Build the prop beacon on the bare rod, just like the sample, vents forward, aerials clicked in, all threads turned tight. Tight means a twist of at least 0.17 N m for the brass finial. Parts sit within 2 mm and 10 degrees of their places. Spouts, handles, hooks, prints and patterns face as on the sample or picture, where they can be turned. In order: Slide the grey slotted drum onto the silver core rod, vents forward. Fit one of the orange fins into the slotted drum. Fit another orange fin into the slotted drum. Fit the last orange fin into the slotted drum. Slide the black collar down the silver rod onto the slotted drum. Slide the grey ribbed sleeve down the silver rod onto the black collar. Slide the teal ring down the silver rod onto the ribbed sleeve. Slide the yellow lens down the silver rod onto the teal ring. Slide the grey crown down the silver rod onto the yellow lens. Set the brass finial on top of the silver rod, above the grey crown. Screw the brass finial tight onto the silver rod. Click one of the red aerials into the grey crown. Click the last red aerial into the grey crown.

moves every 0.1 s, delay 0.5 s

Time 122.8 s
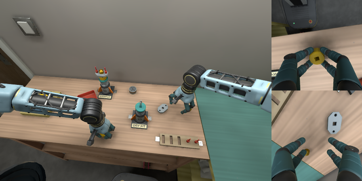C553 R559644336500600500436500577057t519463631i519537631m481536631r481463631e603562279 L464651303500600500403500524015t520515630i519484630m481484630r481517630e396561292

L553442525500506500500
L554443525500506500500
L555445525500506500500
L554452525500505500500e550479518
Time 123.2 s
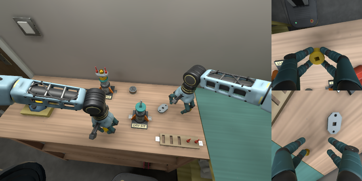C553 R559644336500600500436500577057t519463631i519537631m481536631r481463631e603562279 L472637307500600500404500527015t519515629i519484630m481484630r481517630e403555299

L551463523500505499500
L540479518
L524497510501502499500
L510507505
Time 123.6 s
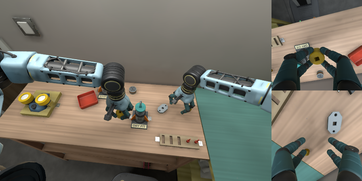C553 R559644336500600500436500577057t519463631i519537631m481536631r481463631e603562279 L490618316499600500406499534015t519515629i519484630m481484630r481517630e418548307

L502508501
L499505500
hold
hold
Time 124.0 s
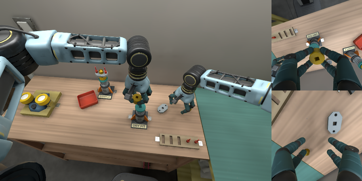C553 R559644336500600500436500577057t519463631i519537631m481536631r481463631e602562279 L506607324499600499408500538015t519515629i519484630m481484630r481517630e431544311

hold
hold
L499499499
hold
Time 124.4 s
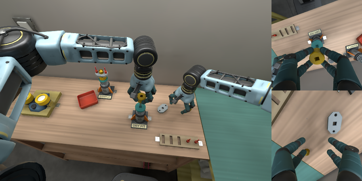C553 R559644336500600500436500577057t519463631i519537631m481536631r481463631e603562279 L507609325500600500408500539015t519515629i519484630m481484630r481517630e433545311

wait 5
L498500499
L498502498501500500500
L498504498501500499500t499492498i501516494m501515494r501483493
L499505498
L499506498
L500506499501499500500i501515494m501515494r501482493
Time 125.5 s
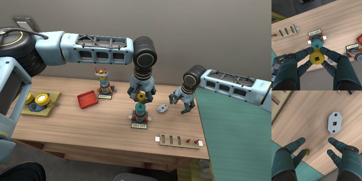C553 R559644336500600500436500577057t519463631i519537631m481536631r481463631e603562279 L507609325500600500408500539014t519515629i519485630m481484630r481517630e432545311

L500506499i501515493m501515494r501482492
L500506499
L499507499i501515493m501515494r501483492
L499507499i501515493m501515494r501483492
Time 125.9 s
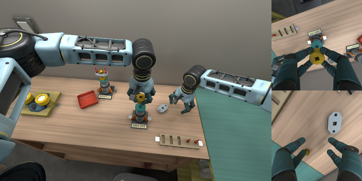C553 R559644336500600500436500577057t519463631i519537631m481536631r481463631e603562279 L507611325501600501408500539015t519515630i519485630m481484630r481517630e431546311

L499506499t499492497i501515494m501515494r501483493
L499506499i501515494m501515494r501483493
Li501515494m501515494r501483493
L499503498i501515494m501515494r501483493
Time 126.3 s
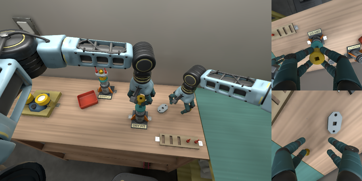C553 R559644336500600500436500577057t519463631i519537631m481536631r481463631e603562279 L507613325500600502407500538015t519515630i519485630m481484630r481517630e432547311

Li501515494m501515494r501483493
Li501515494m501515495r501483493
L500499499i501515494m501515495r501483493
Li501515494m501515494r501483493
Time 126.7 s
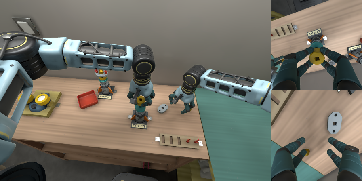C553 R559644336500600500436500577057t519463631i519537631m481536631r481463631e603562279 L507615325500600502407500538015t519515630i519485630m481484630r481517630e432548311

L500500499i502516494m502515494r501483493
L499506499i502516494m502515494r502483493
L499513499i502516494m502515494r502483493
L499517499i502516494m502515494r502483493
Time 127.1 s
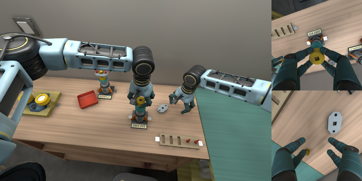C553 R559644336500600500436500577057t519463631i519537631m481536631r481463631e603562279 L507616324501600502407500538015t519515630i519484630m481484630r481517630e432548311

L499518499i502516494m502515494r502483493
L499514499i502516493m502515494r502483493
L499510499i502516493m502515494r502483493
Li502516493m502515494r502483493
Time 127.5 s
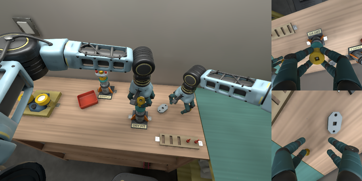C553 R559644336500600500436500577057t519463631i519537631m481536631r481463631e603562279 L507618325500600502407500538015t519515630i519484630m481484630r481517630e432549311

Li502516493m502515494r502483493
L500501499t498492497i502516493m502515494r502483493
Li502516493m502515494r502483493
Li502516493m502515494r502483493
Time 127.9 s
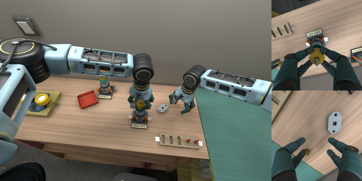C553 R559644336500600500436500577057t519463631i519537631m481536631r481463631e603562279 L507623325500600502407500538015t519515630i519484630m481484630r481517630e432552311

Li502515494m502515494r502483493
Lt499496498i501508497m501508497r501491497
L499499499t501500500i500500499m500501500r500499500
Lt500502500i500498500m500498500r500502500
Lt500504500i500496500m500496500r500504500
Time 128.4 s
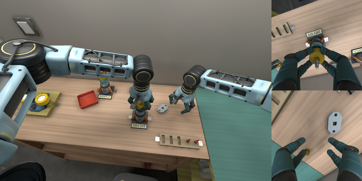C553 R559644336500600500436500577057t519463631i519537631m481536631r481463631e603562279 L507623325501600502407500538015t519515630i519485630m481484630r481517630e433552312

Lt499511500i500489500m500489500r500511500
Lt499515501i500485500m500485500r500514500
Lt499511501i500489500m500489500r500510500
Lt500504500i500495500m500495500r500504500
hold
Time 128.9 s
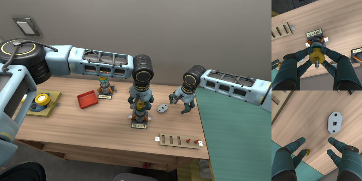C553 R559644336500600500436500577057t519463631i519537631m481536631r481463631e603562279 L507623325501600502407500538020t520518630i519482630m481482630r481519630e433552312

Lt500499500
hold
hold
R487499500 L499489498t500501501e500493501
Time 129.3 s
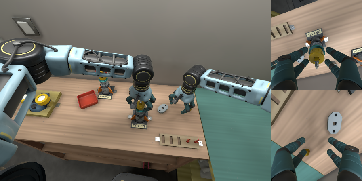C553 R559644336500600500436500577057t519463631i519537631m481536631r481463631e603562279 L507623325500600502407500538045t519530631i519469631m481469631r481531631e433552312

R474499501 L498478498t500501500
R458499503 L491462497
R451499503 L480454495
R456499503 L461460490499500500500
R467499501 L444473485e446486481
R481499500 L432487482
R490499499 L428495480499500501500
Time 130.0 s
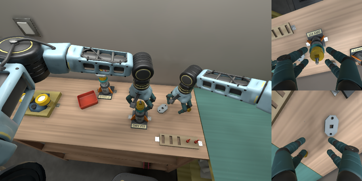C553 R550644337500600500436500577057t519463631i519537631m481536631r481463631e598563282 L505616324501600502407500538046t519531631i519469631m481469631r481531631e431549311

R496499499 L428499480
L430500481
L437501483
L447500485
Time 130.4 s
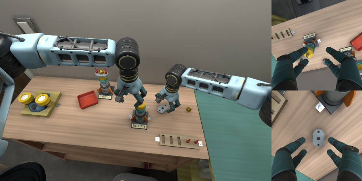C553 R540644338500600500436500577057t519463631i519537631m481536631r481463631e591564286 L488606320501600502407501538046t519531631i519469631m481469631r481531631e415544306

L461500489
L473500492
L486500495499500501500
L494500497
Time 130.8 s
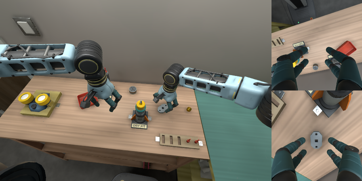C553 R539644338500600500436500577057t519463631i519537631m481536631r481463631e591564286 L467606315501600501407501538046t519531631i519469631m481469631r481531631e394546291

L499500498499500501500
hold
hold
hold
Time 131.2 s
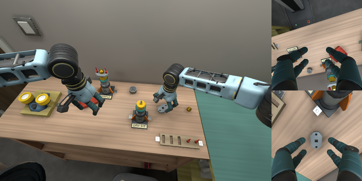C553 R539644338500600500436500577057t519463631i519537631m481536631r481463631e591564286 L456606312501600501407501538046t519531631i519469631m481469631r481531631e386548281

hold
hold
R502500499 L501499499
hold
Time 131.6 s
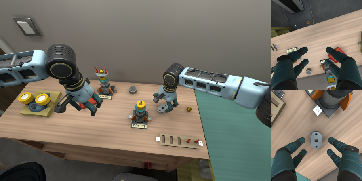C553 R539644338500600500436500577057t519463631i519537631m481536631r481463631e591564286 L456607312500600500407500538046t519531631i519469631m481469631r481531631e386548280

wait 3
R501506498 L501500499
R502514498500501500500
R502521498
R502524499
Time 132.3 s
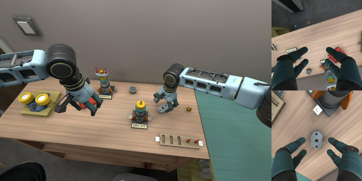C553 R539644338500600500436500577057t519463631i519537631m481536631r481463631e591564286 L456606312500600500407500538046t519531631i519469631m481469631r481531631e386548280

R501521499501501500500e493508501
R501516498
R501509498
R500504498500500500500
hold
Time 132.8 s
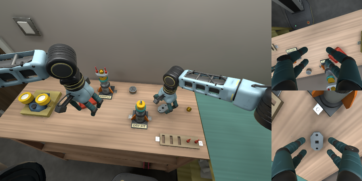C553 R540649338500600500437500578057t519463631i519537631m481536631r481463631e589568286 L456607312500600500407500538046t519531631i519469631m481469631r481531631e386548281

R500500499
hold
hold
hold
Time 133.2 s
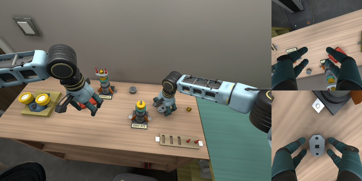C553 R540654338500600500438500578057t519463631i519537631m481536631r481463631e588569286 L456607312500600500407500538046t519531631i519469631m481469631r481531631e386548281

Rt500512500i500488500m500488500r500512500
hold
Rt500512500i500488500m500488500r500512500
Rt500501500i500497500m500498500r500503500
Rt500504499i500492498m500493499r500507498
Rt500509497i500486496m500486496r500514496
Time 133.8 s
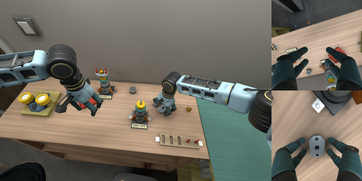C553 R540654338500600500438500578057t519464631i519537631m481536631r481464631e588569286 L456607312500600500407500538046t519531631i519469631m481469631r481531631e386548281

Rt500511497i500484495m500484495r500516495
hold
R500493498
R499483498500501500500m500486496
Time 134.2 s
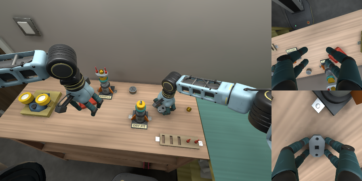C553 R540654338500600500438500578038t519473631i519528631m481527631r481473631e588569286 L456607312500600500407500538046t519531631i519469631m481469631r481531631e386548281

R495468496500506500500i500485496
R487453494500513500500
R479442491500520500500e503474504
R473437488500525500500e498473506
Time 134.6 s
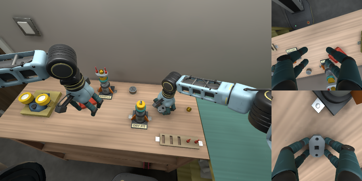C553 R540654338500600500438500578036t519475630i519527631m481526631r481474631e588569286 L456607312500600500407500538046t519531631i519469631m481469631r481531631e386548281

R469435486500527500500e494472507
R467436485500528500500e489473508
R462440484500529500500e484474509 Le501496501
R456446481499529500500e476478510
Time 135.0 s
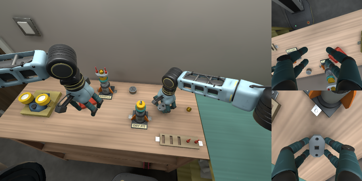C553 R537643337500600500445500583036t519475630i519527631m481526631r481474631e590563287 L456607312500600500407500538046t519531631i519469631m481469631r481531631e386548281

R454457480499528500500e472481510
R455471480499524501500
R464487484500518501500
R478502489500511501500
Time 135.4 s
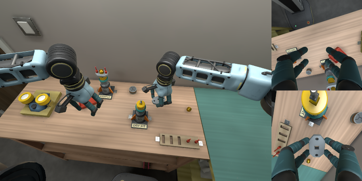C553 R527621333500600501473499596036t519475630i519527631m481526631r481474631e588553289 L456606312500600500407500538046t519531631i519469631m481469631r481531631e386548281

R491508495
R498508498500502500500
hold
R501502498
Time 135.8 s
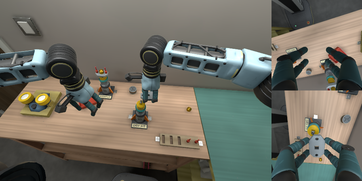C553 R512608326500600500504500600036t519475630i519527631m481526631r481474631e579548292 L456607312500600500407500538046t519531631i519469631m481469631r481531631e387547281

hold
hold
hold
L501499499
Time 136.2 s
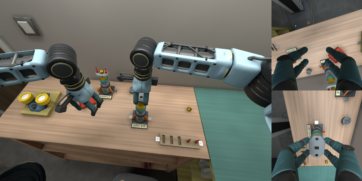C553 R507610325500600500511500599036t519475630i519527631m481526631r481474631e576550293 L456606312500600500407500538046t519531631i519469631m481469631r481531631e386547281

hold
hold
R501500499500500501500
R501501499500499501500
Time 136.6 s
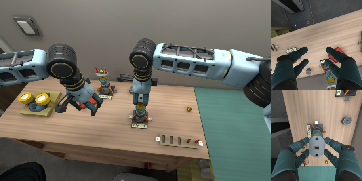C553 R507610325500600500511500599036t519475630i519527631m481526631r481474631e577550293 L456606312500600500407500538046t519531631i519469631m481469631r481531631e386547281

R501503499500498502500
R501504499500497501500
R501505499500497501500
R501505499
R501505499500497500500
R501505499
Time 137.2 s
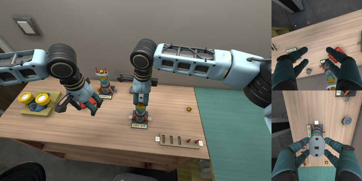C553 R508611325499600500510500599036t519475630i519527631m481526631r481474631e577550293 L456606312500600500407500538046t519531631i519469631m481469631r481531631e386547281

R501505499501498500500
R501506498
R501506498
R501506499
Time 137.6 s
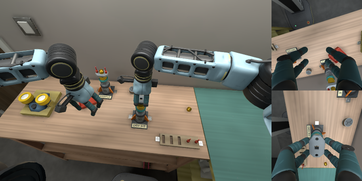C553 R508613325499600500507500600036t519475630i519527631m481526631r481474631e577551293 L456606312500600500407500538046t519531631i519469631m481469631r481531631e386547281

R501506499
R501506499
R501507499
R501506499
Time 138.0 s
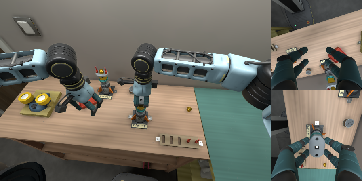C553 R508615325499600500505500600036t519475630i519527631m481526631r481474631e577552293 L456606312500600500407500538046t519531631i519469631m481469631r481531631e386547281

R501504499
hold
hold
hold
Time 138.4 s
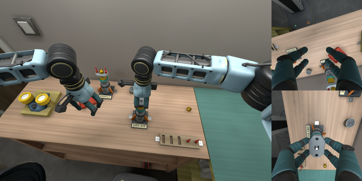C553 R508617325499600501505500600036t519475630i519527631m481526631r481474631e577553293 L456606312500600500407500538046t519531631i519469631m481469631r481531631e386547281

Rt500505499i500492498m500493498r500507498
Rt500499500i500499500m500499500r500499500
Rt500498500i500502500m500502500r500498500
Rt500496500i500504500m500504500r500496500
Rt500490500i500510500m500510500r500491500
Rr500491500
Ri500506500r500494500
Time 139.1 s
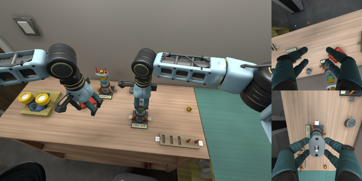C553 R508618325499600501505500600037t519474631i519527631m481526631r481473631e577554293 L456606312500600500407500538046t519531631i519469631m481469631r481531631e386547281

hold
hold
hold
hold
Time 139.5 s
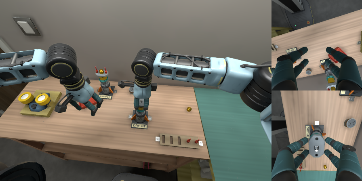C553 R508618325499600501505500600053t519465631i519535631m481534631r481466631e577554293 L456606312500600500407500538046t519531631i519469631m481469631r481531631e386547281

hold
R501489498t500504500i500495500m500495500r500505500
R500479500500501500500t500514498i500478496m500478496r500522496
R500469508499507499500t500505500i500492500m500492500r500508500
R499467519499516498500t500516497i500476494m500477494r500523494
R499477534499528496500t500496502i500508502m500508502r500492502e473488505
R499493544499537495500t500494501e462495506
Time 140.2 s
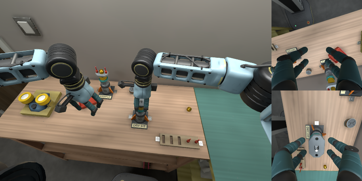C553 R508618325499600501505500600057t519463631i519537631m481536631r481463631e577554293 L456606312500600500407500538046t519531631i519469631m481469631r481531631e386547281

R500507548498544494500e452502505
R500515544497546494500m500507501e447508502
R502523531497546494500i500503500r500497500
R502530517497545495500
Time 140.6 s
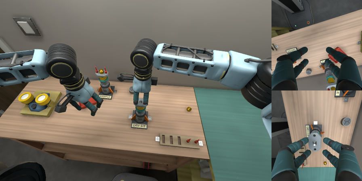C553 R507608331501600499521500598025t519477630i519518629m481518628r481482629e573550294 L456606312500600500407500538046t519531631i519469631m481469631r481531631e386547281

R504536503497542496500
R505539495497540496500
R505540491496538497500
R504539490496537498500
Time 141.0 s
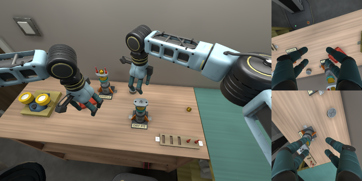C553 R507611344506600493561502579047t519468631i519531631m481531631r481469631e557551294 L456607312500600500407500538046t519531631i519469631m481469631r481531631e387547281

R504536489496535499500
R504532490496531499500
R504524491497524500500
R503516493498516500500
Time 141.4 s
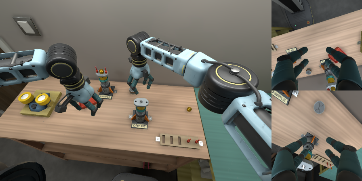C553 R508623346506599486591500540048t519468631i519532631m481532631r481468631e551559293 L456606312500600500407500538046t519531631i519469631m481469631r481531631e387546281

R502509495499509500500
hold
hold
hold
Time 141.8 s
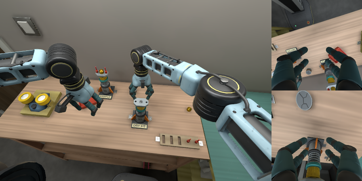C553 R509635343501598479600500502048t519468631i519532631m481532631r481468631e551565292 L456606312500600500407500538046t519531631i519469631m481469631r481531631e387547281

hold
hold
R502499498
hold
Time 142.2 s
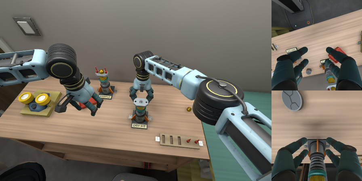C553 R509638342498597478600500490048t519468631i519532631m481532631r481468631e552567292 L456606312500600500407500538046t519531631i519469631m481469631r481531631e387547281

hold
hold
hold
hold
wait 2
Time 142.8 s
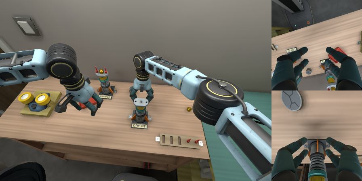C553 R509638342498597478600500491048t519468631i519532631m481532631r481468631e552567292 L456606312500600500407500538046t519531631i519469631m481469631r481531631e387547281

R501506496t500512500i500488500m500488500r500512500
R501513494
R501520493t500512500i500487500m500487500r500512500
R501522492t500504499i500492498m500492498r500507498
R501520493t499514495i500478491m500478491r500522491
R500516494t499505499i500492498m500492498r500508498
R500509496t500511496i500483493m500483493r500517493
R501505497t500495503i500509504m500510504r500491504
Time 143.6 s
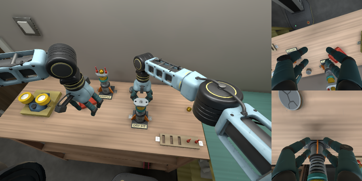C553 R509642341498597478600500491026t519480631i519521631m481521631r481478631e552569291 L456606312500600500407500538046t519531631i519469631m481469631r481531631e387547281

Rt500494503m500512505r500489505
Rm500513505r500488505
Rm500505502r500495502
Rm500500499r500500499
